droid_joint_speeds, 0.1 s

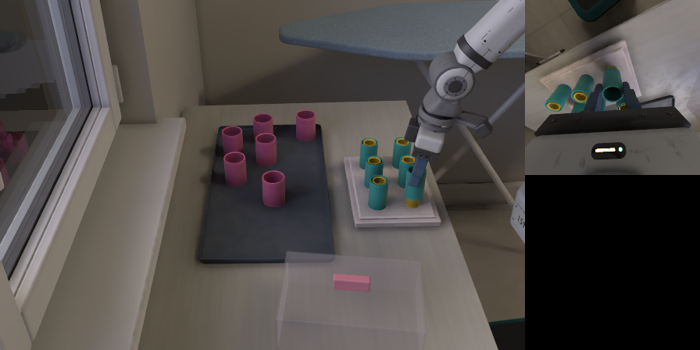R joints 15 2 141 -5 27 15, 388 -94 97, 16 -8 -98, 44 90 0, 36. Torso joints 372. Camera 796 889 821, -8 -82 -57, -99 13 -4

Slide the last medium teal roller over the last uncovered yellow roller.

[0.00, 0.17, 0.06, -0.05, -0.23, 0.05, 0.70, 0.000]
